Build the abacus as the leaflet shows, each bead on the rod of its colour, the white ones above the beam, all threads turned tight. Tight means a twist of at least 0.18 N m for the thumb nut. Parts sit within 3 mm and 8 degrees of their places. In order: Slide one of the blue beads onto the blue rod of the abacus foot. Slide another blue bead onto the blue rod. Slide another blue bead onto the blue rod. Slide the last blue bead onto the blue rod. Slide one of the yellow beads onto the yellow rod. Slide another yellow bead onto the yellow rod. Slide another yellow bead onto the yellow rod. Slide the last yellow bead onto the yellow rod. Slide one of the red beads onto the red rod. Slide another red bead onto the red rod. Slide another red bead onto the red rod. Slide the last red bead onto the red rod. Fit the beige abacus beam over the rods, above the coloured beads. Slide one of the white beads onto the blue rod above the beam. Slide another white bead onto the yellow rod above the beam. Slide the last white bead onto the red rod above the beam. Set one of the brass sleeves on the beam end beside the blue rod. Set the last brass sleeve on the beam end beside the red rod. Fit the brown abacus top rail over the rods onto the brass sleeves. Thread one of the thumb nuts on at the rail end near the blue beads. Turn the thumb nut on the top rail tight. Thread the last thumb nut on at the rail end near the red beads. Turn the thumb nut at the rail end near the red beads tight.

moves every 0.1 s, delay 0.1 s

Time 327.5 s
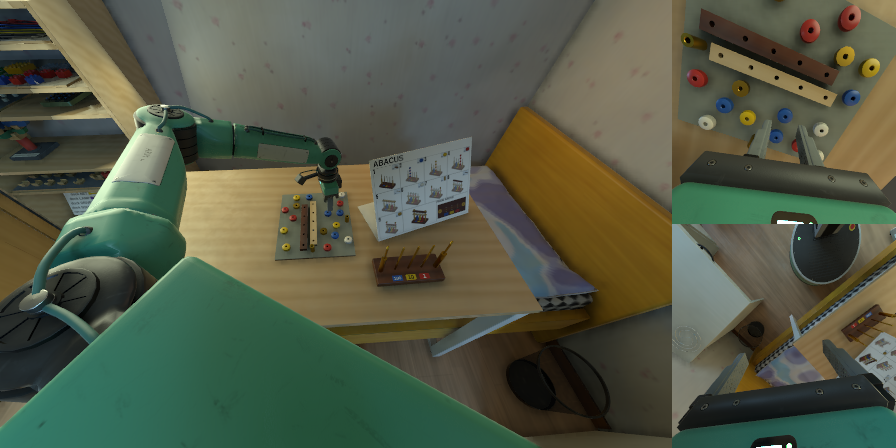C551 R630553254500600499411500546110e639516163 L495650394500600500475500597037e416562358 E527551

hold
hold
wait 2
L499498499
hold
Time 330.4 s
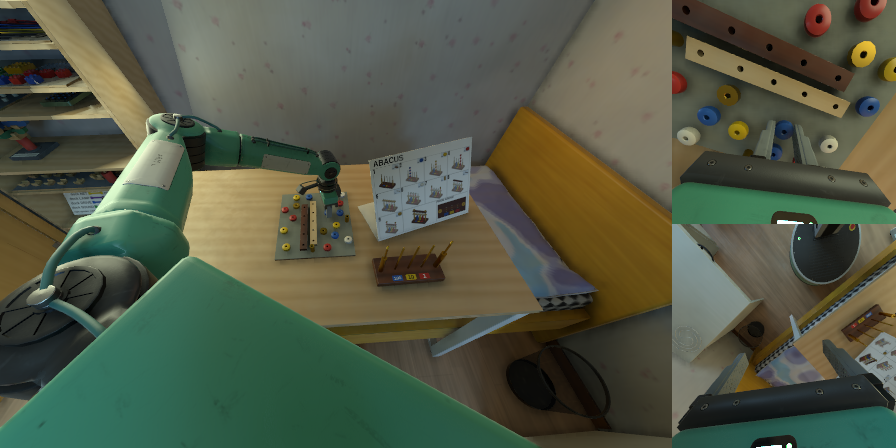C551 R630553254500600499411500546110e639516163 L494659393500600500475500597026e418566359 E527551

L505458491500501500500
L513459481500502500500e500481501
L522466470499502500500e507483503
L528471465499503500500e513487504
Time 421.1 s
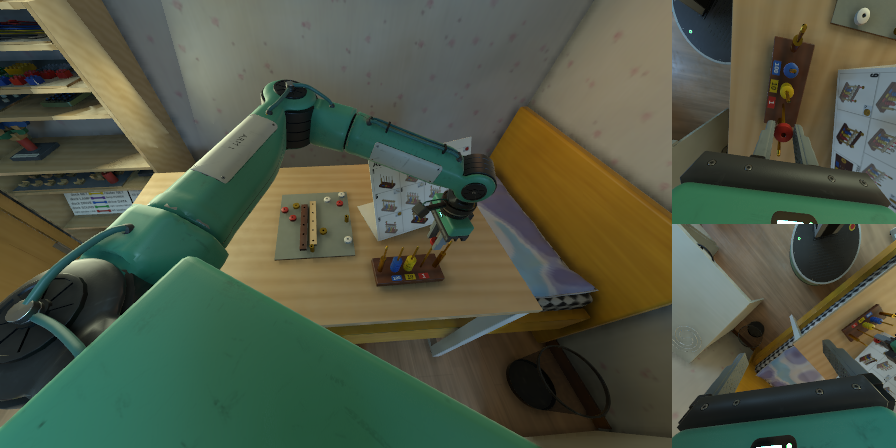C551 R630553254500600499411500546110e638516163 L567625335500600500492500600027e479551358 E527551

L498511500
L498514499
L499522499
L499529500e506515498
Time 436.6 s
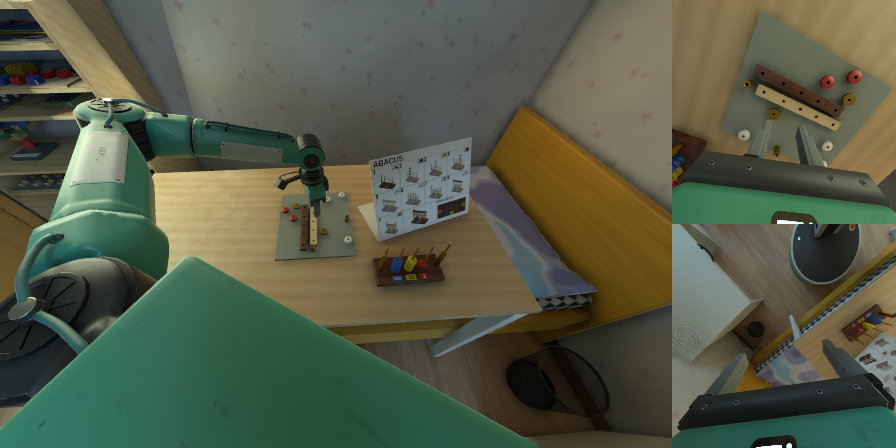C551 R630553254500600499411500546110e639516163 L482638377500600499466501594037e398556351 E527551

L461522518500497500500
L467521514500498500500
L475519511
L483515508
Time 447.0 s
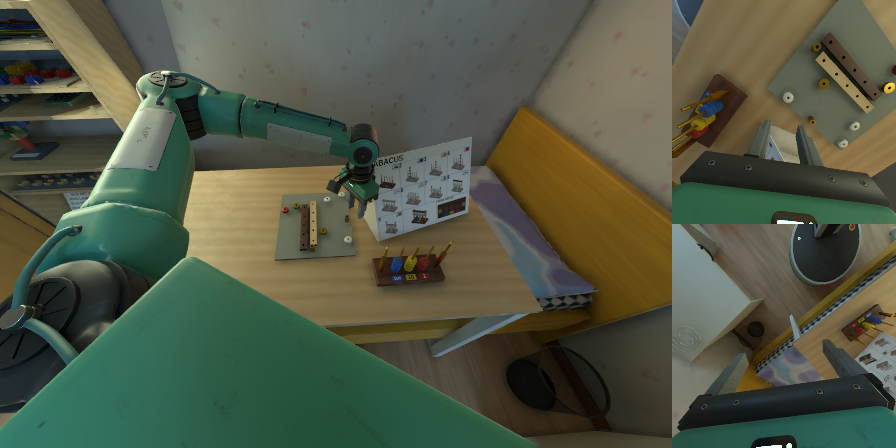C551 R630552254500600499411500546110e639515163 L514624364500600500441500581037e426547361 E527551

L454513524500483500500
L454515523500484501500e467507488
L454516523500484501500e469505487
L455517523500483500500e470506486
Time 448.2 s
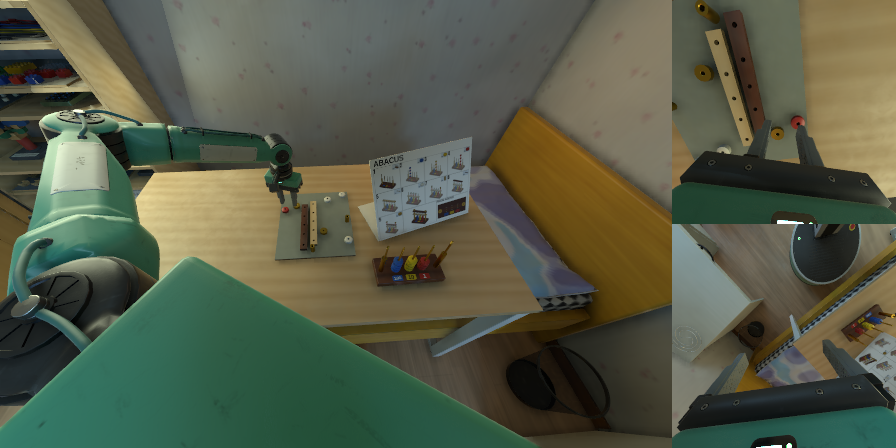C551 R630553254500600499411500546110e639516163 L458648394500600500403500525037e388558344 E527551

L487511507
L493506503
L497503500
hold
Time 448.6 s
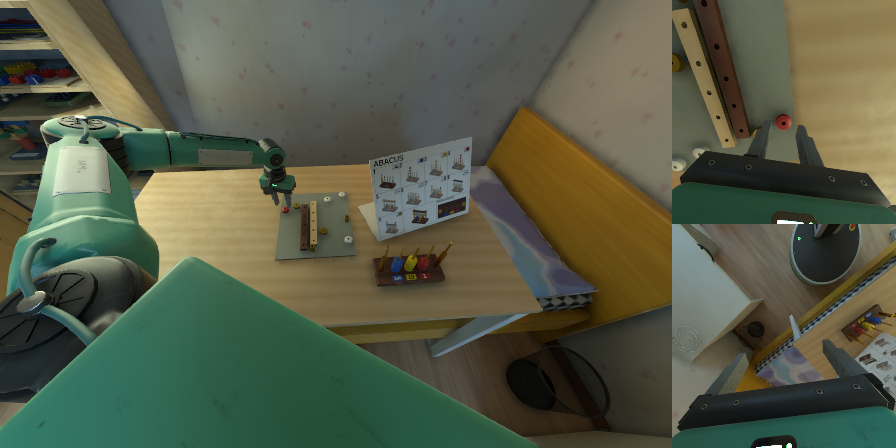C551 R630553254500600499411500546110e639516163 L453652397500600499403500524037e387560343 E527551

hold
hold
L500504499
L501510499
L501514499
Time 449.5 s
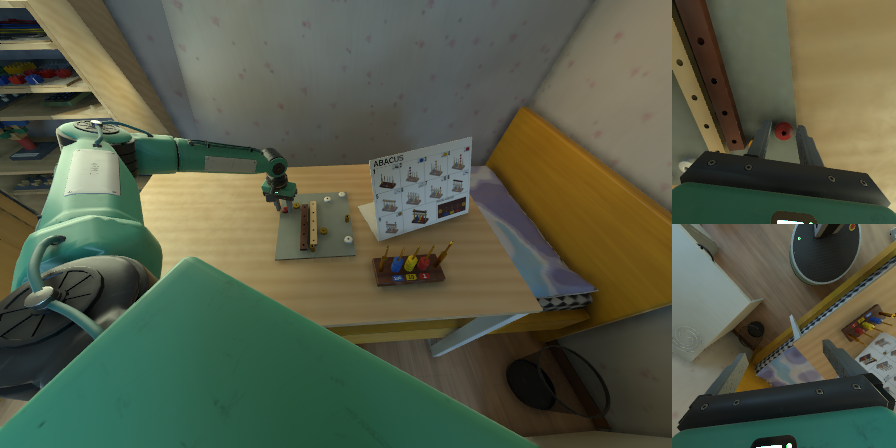C551 R630553254500600499411500546110e639516163 L453660397500600500403500524037e389563345 E527551

hold
hold
L500499499500500500463
hold
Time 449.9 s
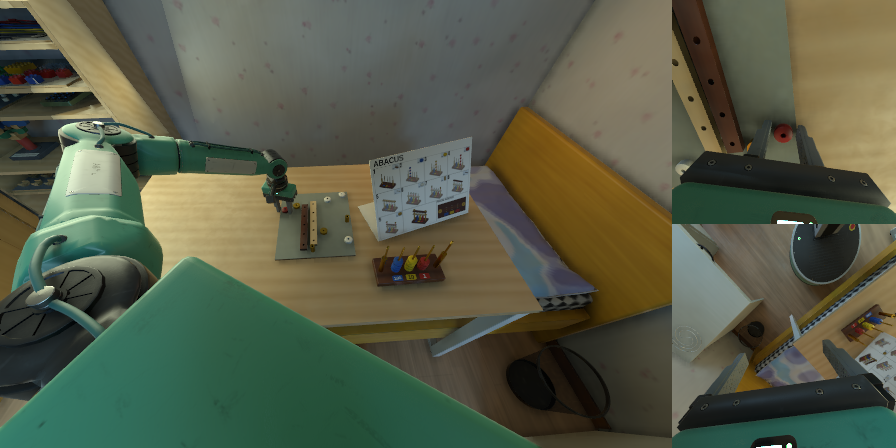C551 R630553254500600499411500546110e639516163 L453661397500600500403500524036e389563345 E527551

hold
hold
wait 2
L500492500
L501482499
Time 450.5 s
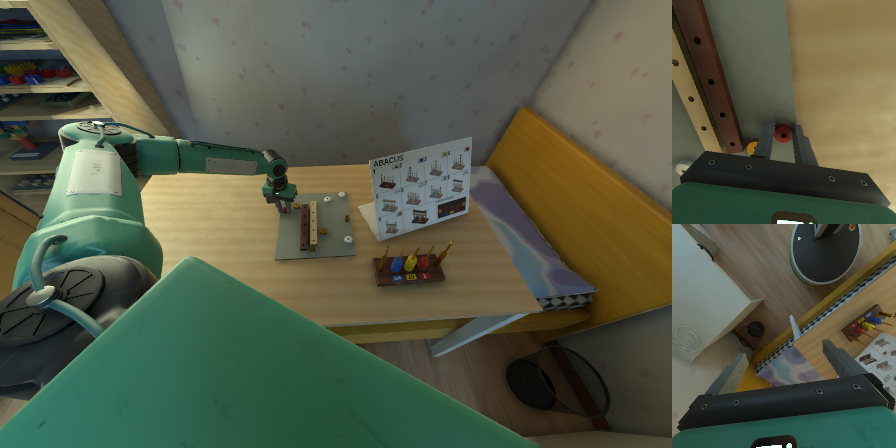C551 R630553254500600499411500546110e639516163 L453661397500600499403500524026e389563345 E527551

L505468496e495489497
L511460492500501500500e496485498
L523462487500505500500e502487502
L534470481500509500500e510492508
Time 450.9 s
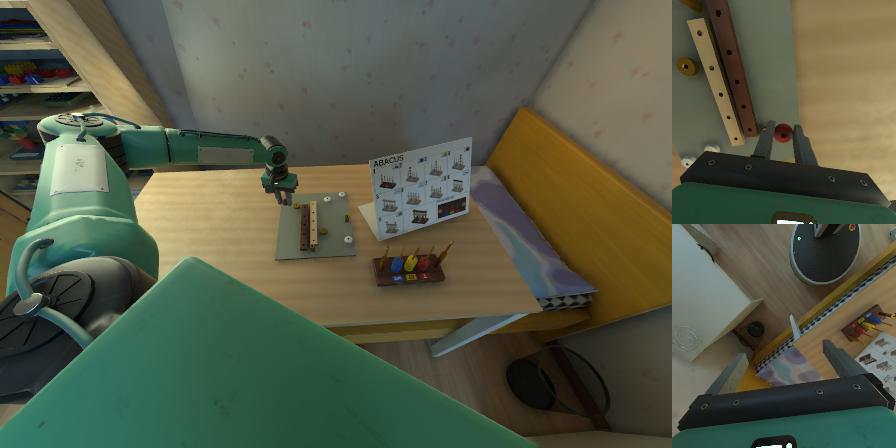C551 R630553254500600499411500546110e639516163 L457647395500600500403500526026e387558344 E527551

L541477478500513500500e516492511
L543481476500515500500
L543482476500516500500
L543483476500516500500
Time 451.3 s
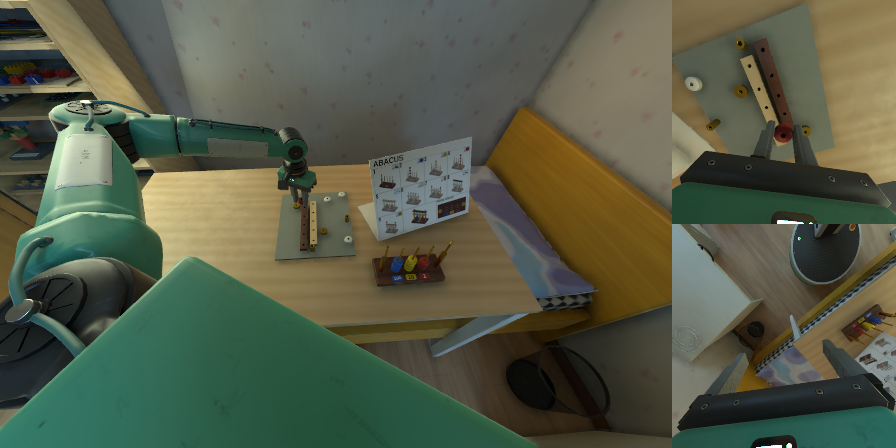C551 R630553254500600499411500546110e639516163 L474637385500600500411500545026e393555347 E527551

L543483475499516500500
L543483475499516500500e531491516
L543483476500516500500e532489515
L543483476500515499500e534492514
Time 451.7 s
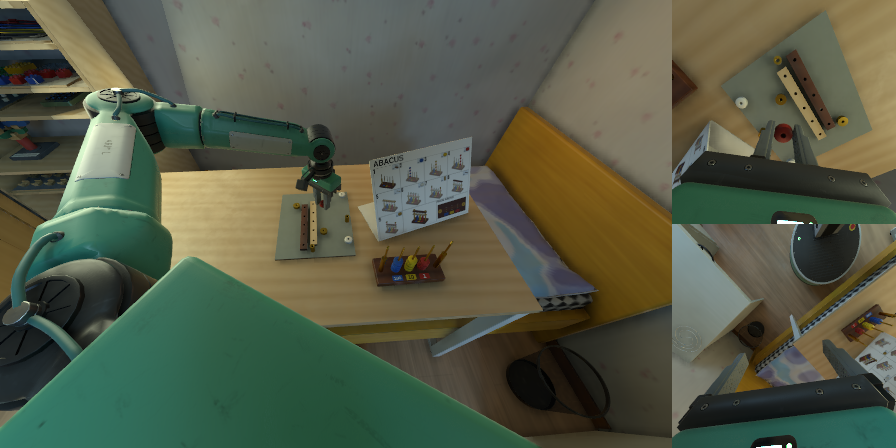C551 R630553254500600499411500546110e639516163 L494630375499600500424500565026e404552354 E527551

L544484475500515499500e538495514
L544485476500516500500e540492513
L544488476500516500500
L544489475500516500500
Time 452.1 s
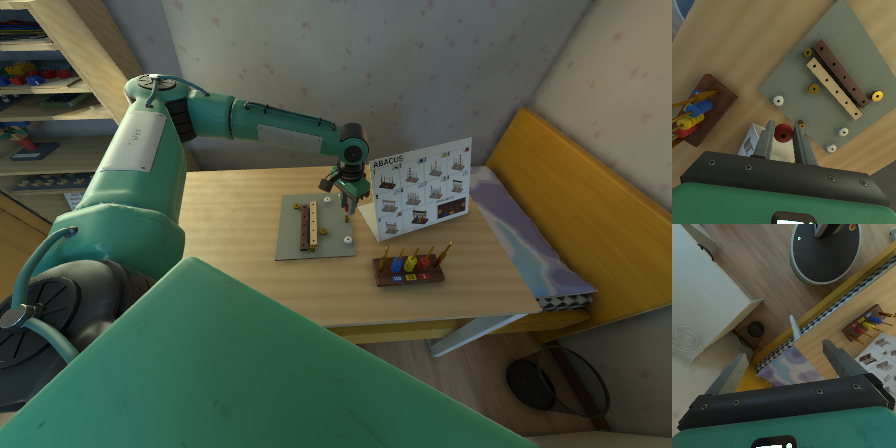C551 R630553254500600499411500546110e639516163 L513624364499600500442500582026e421549360 E527551

L544489475500516499500
L544491475500516499500e548495505
L545493475500515500500e550494503
L545494475500515500500
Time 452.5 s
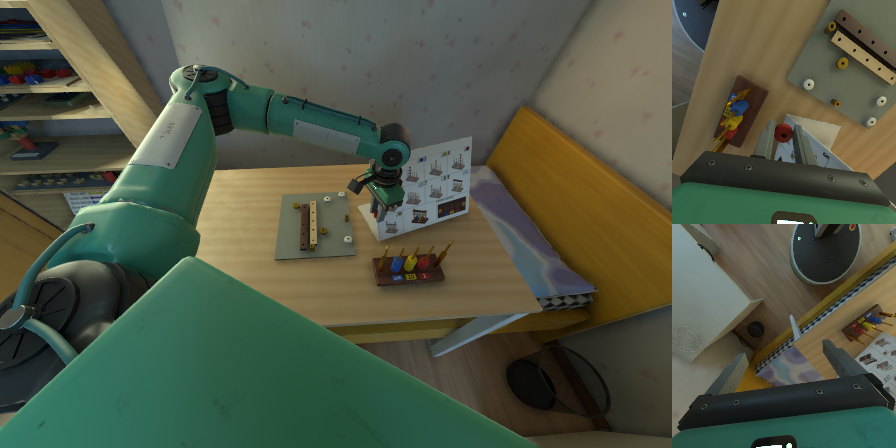C551 R630553254500600499411500546110e639516163 L533619353500600500464500593026e440546363 E527551

L545496475499516499500
L544497475499515499500
L541498476500512500500e547499493
L537500478501509499500
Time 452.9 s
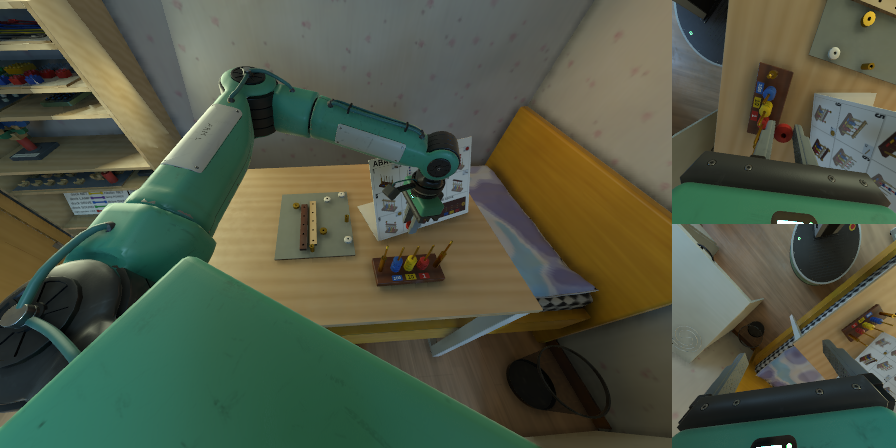C551 R630553254500600499411500546110e638516163 L553618342499600499486501599026e461547362 E527551

L530503483501505499500
L522507487500502499500
L513508492
L506506496
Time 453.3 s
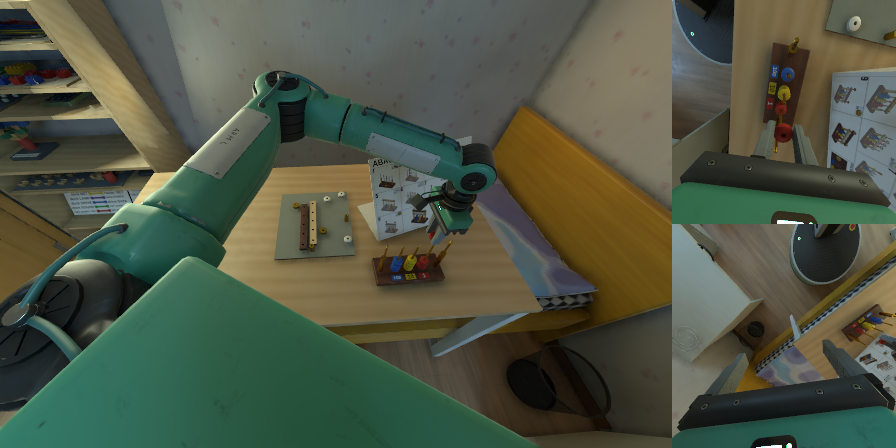C551 R630552254500600499411500546110e638516163 L565620335500600500492500600026e476548359 E527551

L501503498500500500500
L499500499
hold
hold
hold
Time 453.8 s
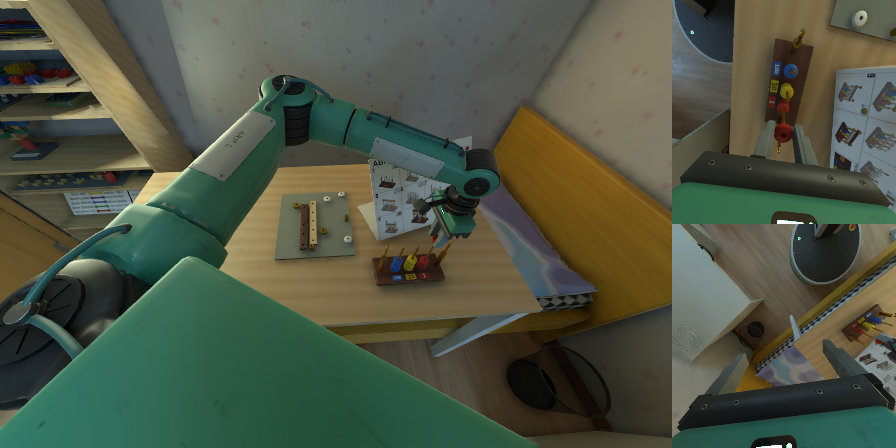C551 R630552254500600499411500546110e638516163 L567622334500600500492500600026e479549358 E527551

hold
L498499500
L497499500
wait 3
L499504499
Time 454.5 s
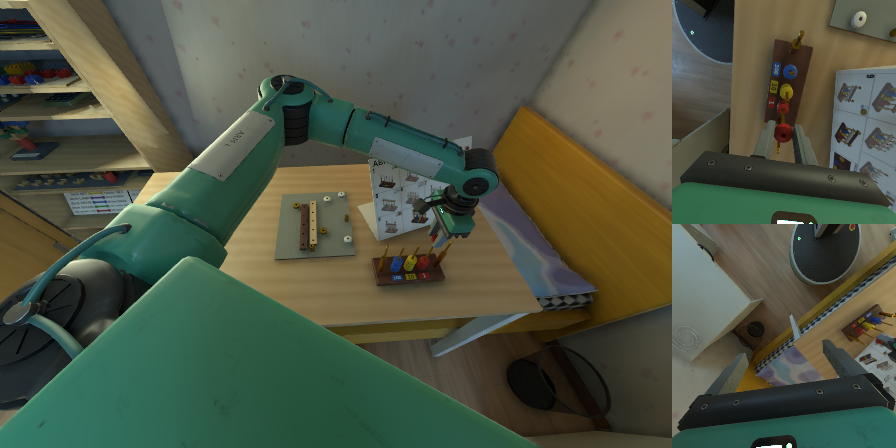C551 R630552254500600499411500546110e638516163 L566622335500600500492500600026e478549358 E527551

L499509499
L499511500
L499510500
L499508499
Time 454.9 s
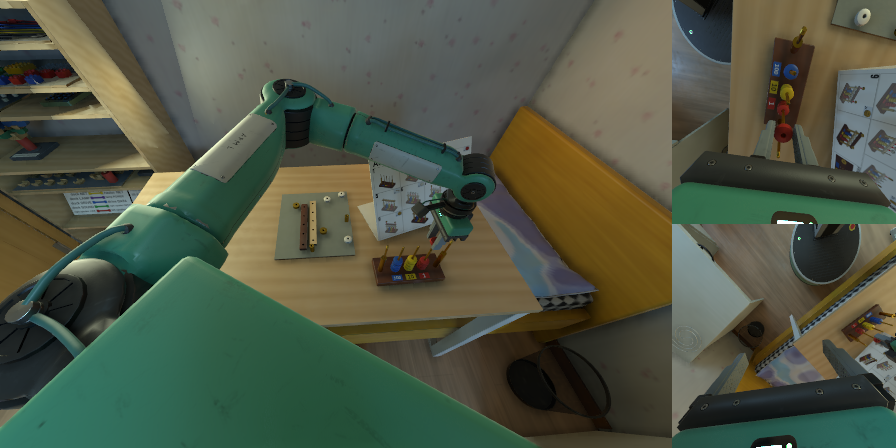C551 R630552254500600499411500546110e638516163 L566625335500600500492500600026e479551358 E527551

L499507499
L499512500e504506499
L498519499e504509499
L498524499e504512499
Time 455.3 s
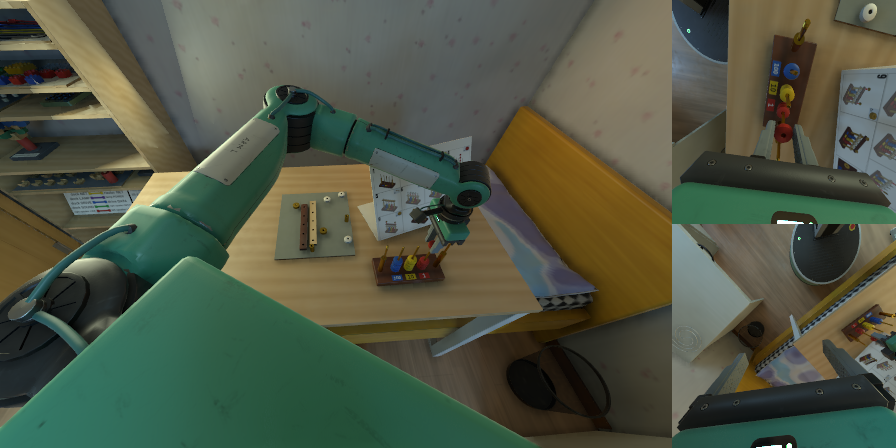C551 R630553254500600499411500546110e638516163 L567630335500600500492500600026e480554358 E527551

L499527500
L499527500
L499525499
L499517499
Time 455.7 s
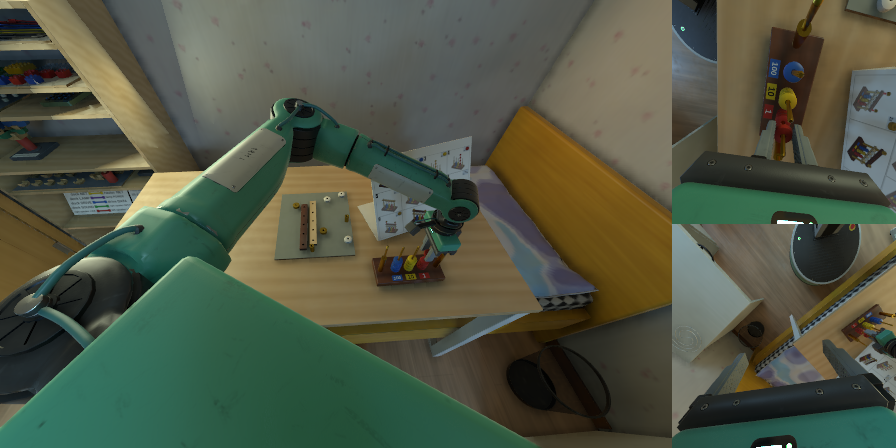C551 R630553254500600499411500546110e638516163 L566641335499600500492500600025e481560358 E527551

L498509500
hold
hold
L499500499
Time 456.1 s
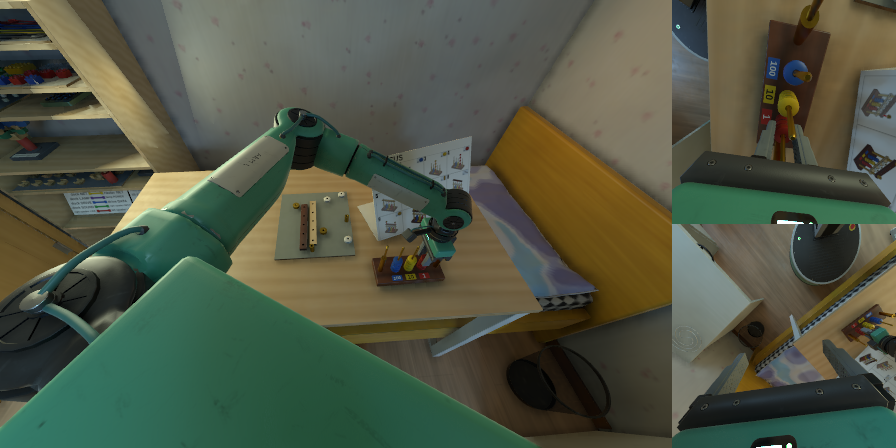C551 R630553254500600499411500546110e638516163 L566647335500600500492500600025e481563357 E527551

hold
hold
L499500499500500500512
hold
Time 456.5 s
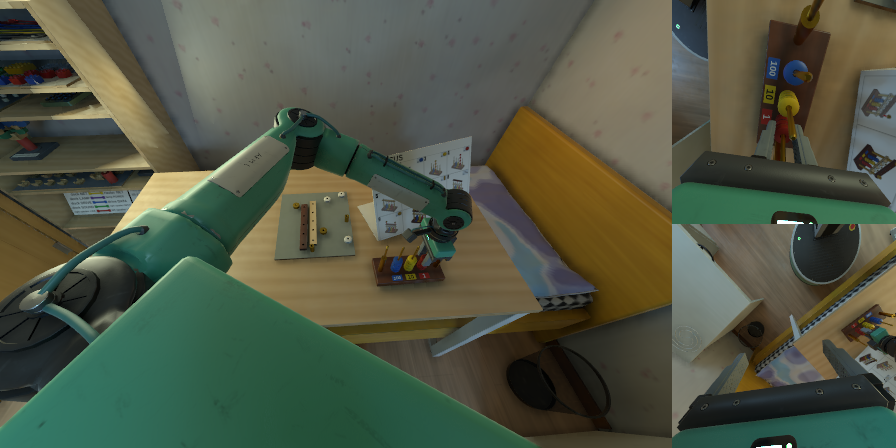C551 R630553254500600499411500546110e638516163 L567647335500600500492500600025e481563357 E527551

hold
hold
L498497500
L498490500
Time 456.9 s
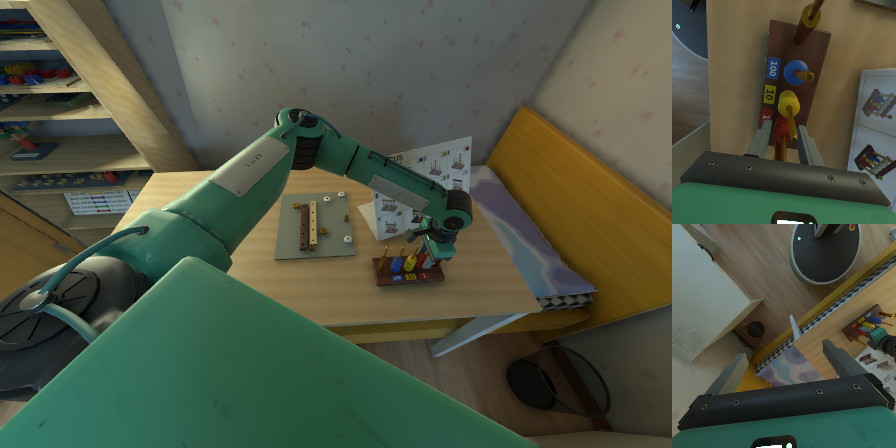C551 R630553254500600499411500546110e638516163 L566647334500600500492500600037e482563357 E527551

L499481500
Re501499502 L499467500e498481501
L498455500e496474501
L495450503e493472502
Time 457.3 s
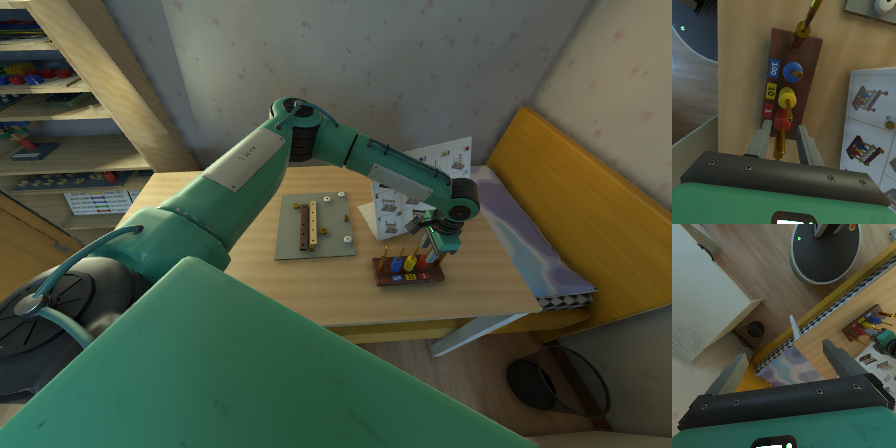C551 R630553254500600499411500546110e638516163 L566636335500600500492500600037e480559358 E527551

L489452507500499500497e487474503
L477466518500496500500
L465484527500492500500
L462494530499488500500
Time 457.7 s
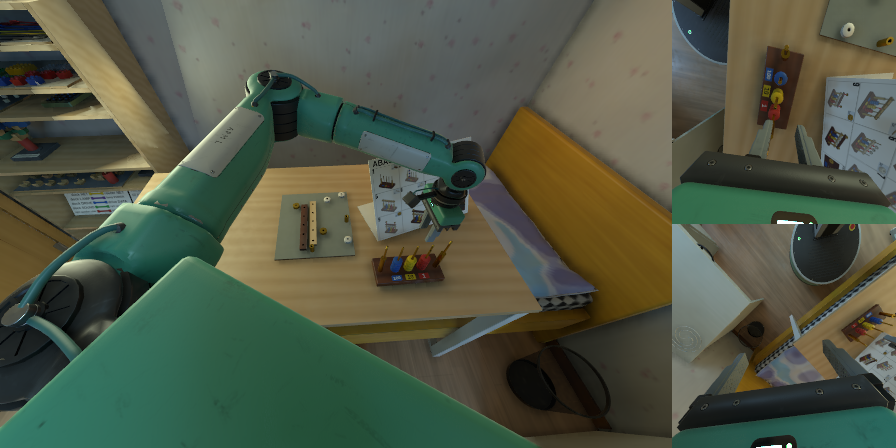C551 R630553254500600499411500546110e638516164 L559619341500600501488499599034e473548360 E527551

L464499528499484500500e463499506
L466501525500482500500e466499504
L467501524501482500500e469498502
L466503524500482500500
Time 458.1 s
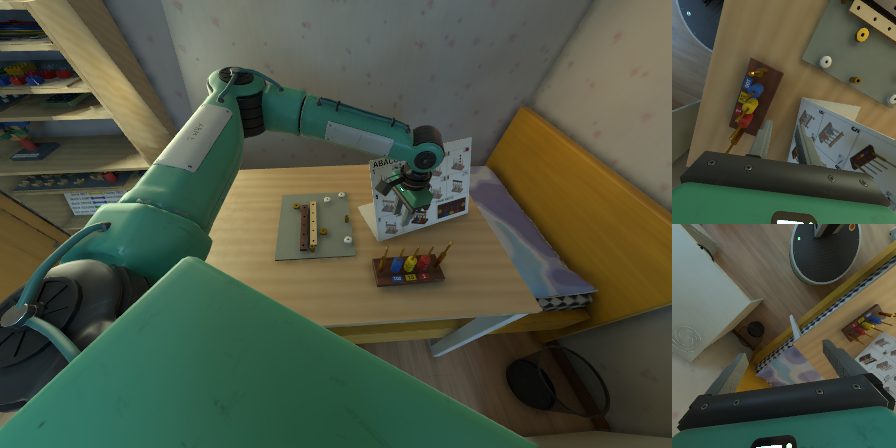C551 R630553254500600499411500546110e639516163 L545619353500600500464500593034e456547363 E527551

L466503525500482500500
L465504524500482501500
L465506522500482501500
L465507521500482500500e470502497
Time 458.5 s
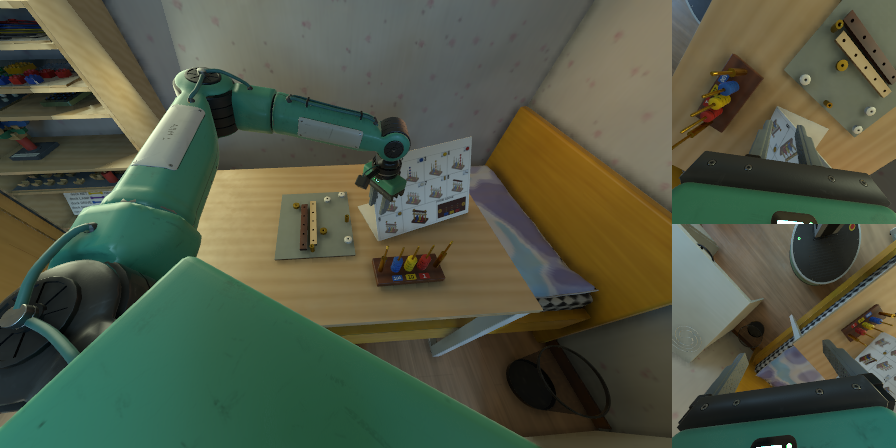C551 R630553254500600499411500546110e639516163 L530621364500600500440500580034e441548363 E527551

L465509521501482500500e470502496
L465511520501482500500e471504495
L465513519500483500500
L466513520500483500500
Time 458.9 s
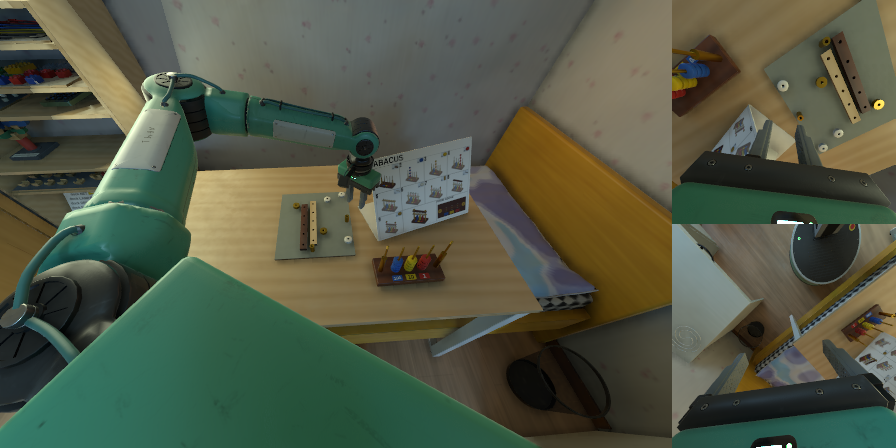C551 R630552254500600499411500546110e639516163 L515625373500600500420500561034e427549362 E527551

L467514522500482500500
L469515523500482500500
L470515524500482500500e484505495
L472515526501482500500
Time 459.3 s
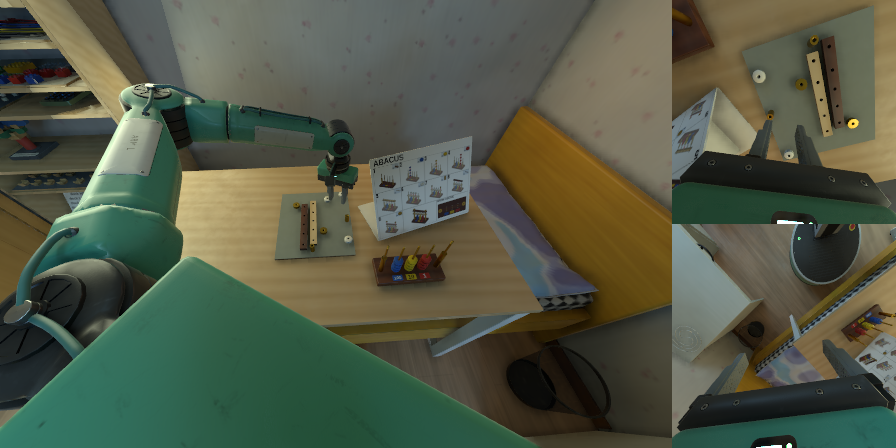C551 R630552254500600499411500546110e639516163 L502632383500600500407500537034e416553359 E527551

L473516526501482500500
L474517527500482500500
L476516529500483500500
L477519529500485500500
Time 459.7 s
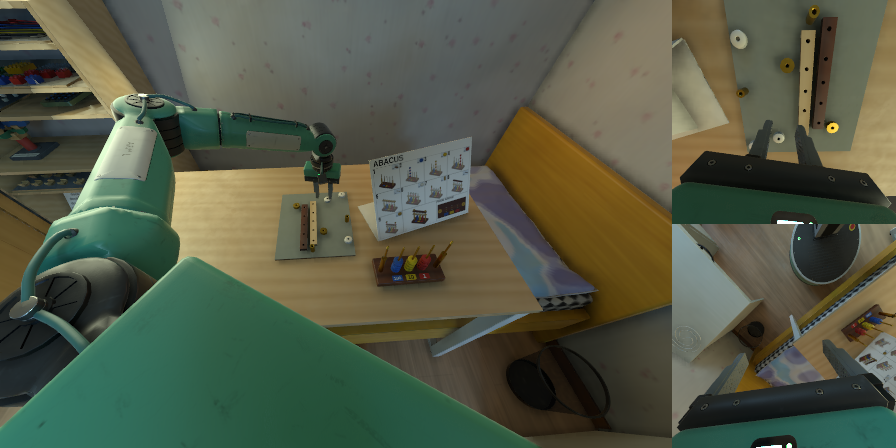C551 R630553254500600499411500546110e639516163 L490640395500600499401500510034e411556357 E527551

L477521528501487500500e502508501
L480521521501492500500
L484517515501497500500
L489512509
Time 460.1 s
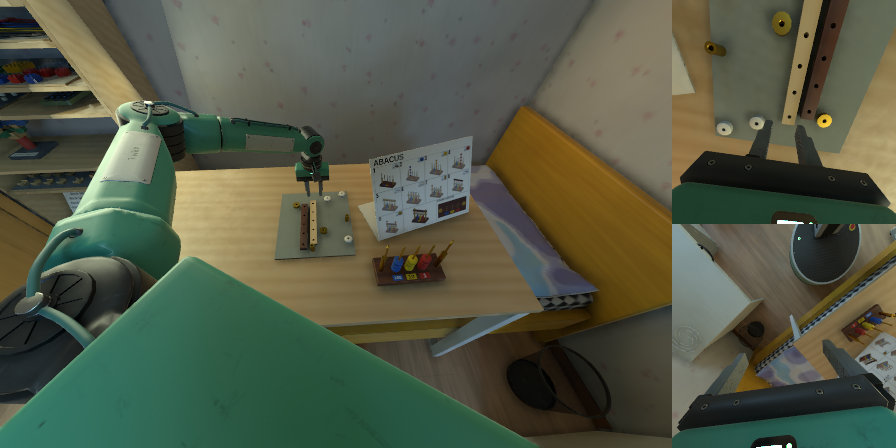C551 R630552254500600499411500546110e639516163 L481648406500600500400500494034e410559357 E527551

L494508505
hold
L499500499
hold
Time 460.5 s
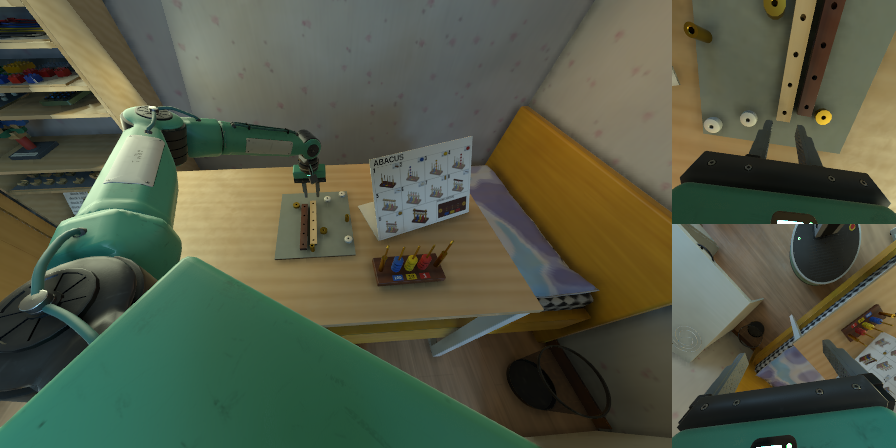C551 R630552254500600499411500546110e639516163 L479652409500600500400500494034e411561357 E527551

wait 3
L500499499
L501499499
hold
hold
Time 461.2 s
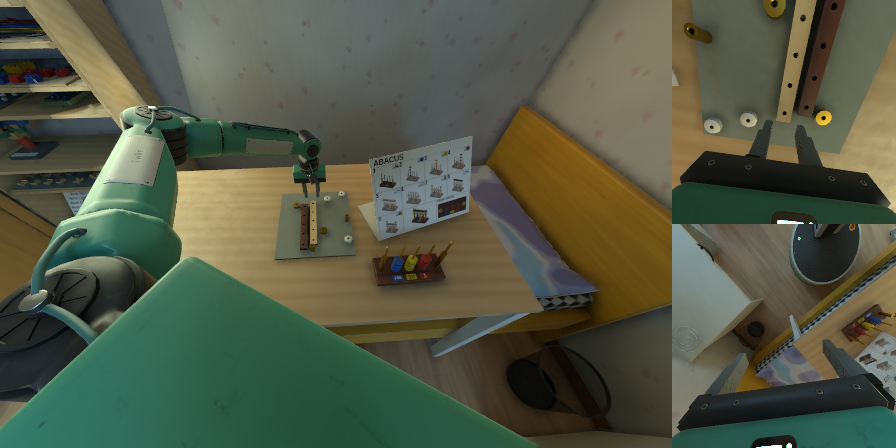C551 R630552254500600499411500546110e639516163 L479652409500600500400500494034e411561357 E527551

hold
L499505499
L500511499
L500515500
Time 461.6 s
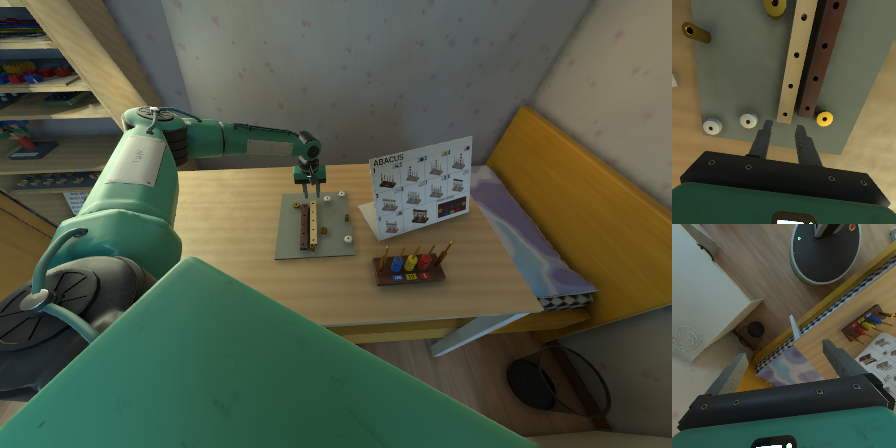C551 R630552254500600499411500546110e639516163 L479653408500600500400500494034e411562357 E527551

L500516500500499500500
L500513499
L499508499
L499503499
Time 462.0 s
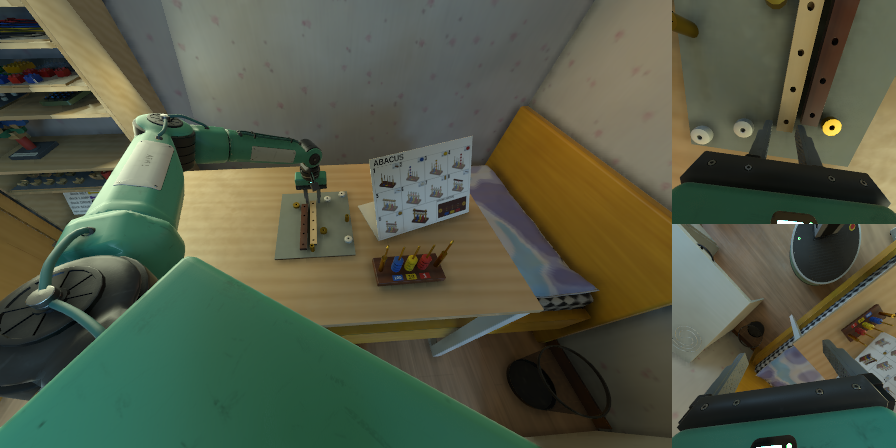C551 R630552254500600499411500546110e639516163 L479660408500600500400500493034e413565357 E527551

L500501499
hold
hold
L499500499500500500466
